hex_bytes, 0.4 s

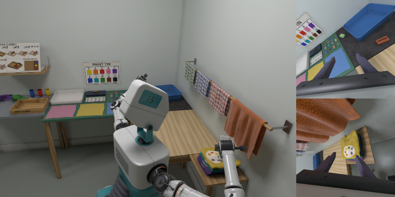R 445 779 925, 26 67 69, -15 74 -66, 80. L -73 772 1743, -14 69 71, 93 33 -14, 87. Base. Camera 1024, 1 44 90, 100 -2 0

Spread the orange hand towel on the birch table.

8A08027819416D0A546A27E5BE97FB5BD806A3F5A5800800800
